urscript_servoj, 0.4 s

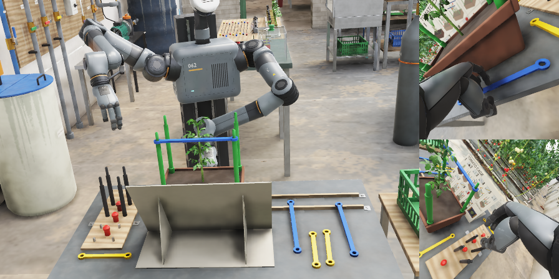R joints 31 130 -29 121 122 -43 8, 496 -410 345, -2 1 -100, 99 17 -2, 29, tips 17 24 123, 26 70 125, 6 70 124, -13 40 67. L joints 70 24 -103 111 24 -80 114, 426 -99 16, 0 0 -100, -100 10 0, 15, tips 17 -25 108, 26 -68 109, 6 -43 74, -13 -40 66. Torso joints 545. Base. Camera 2014 -355 910, -90 16 -40, 21 97 -8
servoj([0.5433, 2.2761, -0.5063, 2.1074, 2.1244, -0.7487, 0.1390]) # right
rq_move(177) # right
set_thumb([0.017, 0.024, 0.123]) # right
set_index([0.026, 0.070, 0.125]) # right
set_middle([0.006, 0.070, 0.124]) # right
set_ring([-0.013, 0.040, 0.067]) # right
servoj([1.2199, 0.4222, -1.7948, 1.9417, 0.4170, -1.3977, 1.9931]) # left
rq_move(216) # left
set_thumb([0.017, -0.025, 0.108]) # left
set_index([0.026, -0.068, 0.109]) # left
set_middle([0.006, -0.043, 0.074]) # left
set_ring([-0.013, -0.040, 0.066]) # left
set_torso([0.545])
set_base([0.000, 0.000, 0.0000])

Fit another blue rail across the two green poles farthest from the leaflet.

servoj([0.5408, 2.2724, -0.5043, 2.1047, 2.1219, -0.7502, 0.1397]) # right
rq_move(176) # right
set_thumb([0.017, 0.023, 0.123]) # right
set_index([0.025, 0.070, 0.125]) # right
set_ring([-0.013, 0.040, 0.066]) # right
servoj([1.1981, 0.4090, -1.8124, 1.9018, 0.3932, -1.3728, 1.9960]) # left
set_middle([0.006, -0.044, 0.074]) # left
